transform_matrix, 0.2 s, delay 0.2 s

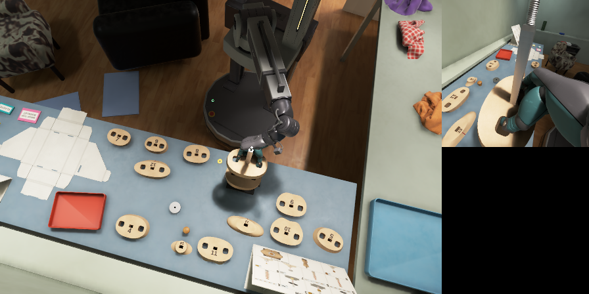R 624 293 1049, 48 15 -87, 30 -95 0, 38, tips 15 5 123, 14 84 123, 7 32 70, -8 29 65, -17 31 57. Base. Camera 976 385 2178, -29 -18 -94, -52 85 0
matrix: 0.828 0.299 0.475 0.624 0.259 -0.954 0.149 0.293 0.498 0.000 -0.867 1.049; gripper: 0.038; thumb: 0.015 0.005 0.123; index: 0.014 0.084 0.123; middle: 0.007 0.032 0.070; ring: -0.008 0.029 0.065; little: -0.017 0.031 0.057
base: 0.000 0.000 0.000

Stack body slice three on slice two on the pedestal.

matrix: 0.829 0.300 0.472 0.624 0.260 -0.954 0.150 0.293 0.495 -0.002 -0.869 0.947; gripper: 0.023; thumb: 0.017 0.041 0.115; index: 0.018 0.051 0.119; ring: -0.008 0.029 0.063; little: -0.016 0.031 0.058
